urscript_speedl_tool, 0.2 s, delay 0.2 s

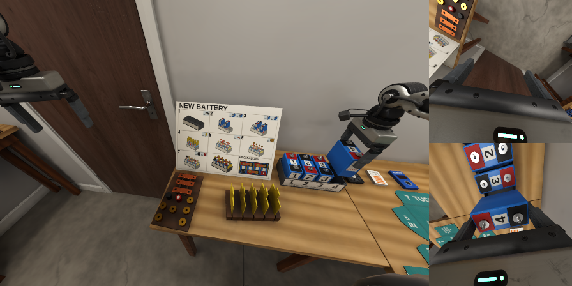R 475 365 348, 0 100 -1, 15 0 99, 100. L -393 213 305, 0 100 0, -98 0 -17, 110. Base. Camera 534, 0 67 74, 100 0 0

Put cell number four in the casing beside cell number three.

speedl(in_tool([-0.002, 0.001, 0.128, 0.00, 0.00, 0.00]), a=5) # right
rq_move(56) # right
speedl(in_tool([0.000, 0.000, 0.000, 0.00, 0.00, 0.00]), a=5) # left
rq_move(0) # left
set_base([0.000, 0.000, 0.00])
